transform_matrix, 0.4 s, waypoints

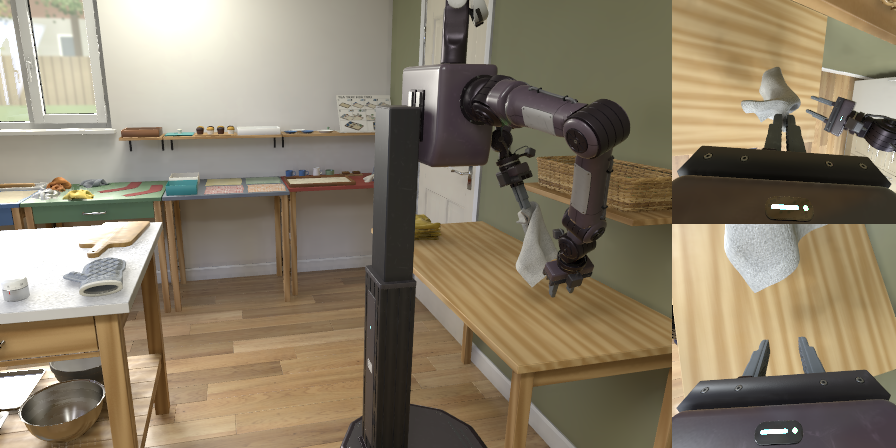R 299 -256 131, 27 49 -83, 96 -14 22, 40. L 285 -67 330, 28 -35 -90, -1 -93 36, 6. Base. Camera -589 -1359 676, 21 94 -27, 98 -22 0
right matrix: 0.012 0.964 0.265 0.299 0.861 -0.145 0.488 -0.256 0.509 0.223 -0.831 0.131; gripper: 0.040
left matrix: 0.961 -0.014 0.277 0.285 0.087 -0.934 -0.347 -0.067 0.264 0.358 -0.896 0.330; gripper: 0.006
base: 0.000 0.000 0.000

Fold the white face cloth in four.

right matrix: 0.011 0.964 0.265 0.299 0.861 -0.144 0.488 -0.255 0.509 0.222 -0.832 0.130
left matrix: 0.968 -0.018 0.250 0.268 0.079 -0.926 -0.370 -0.065 0.238 0.378 -0.895 0.279; gripper: 0.007
